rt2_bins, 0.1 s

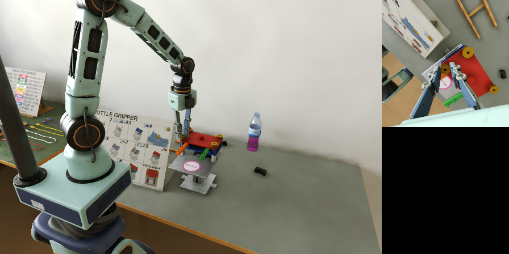R 367 -168 239, 0 1 -100, 92 -39 0, 26. Base. Camera -457 -562 743, 81 35 -46, 40 -92 0

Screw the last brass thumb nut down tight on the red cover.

0 128 128 128 127 128 83 228 128 128 128
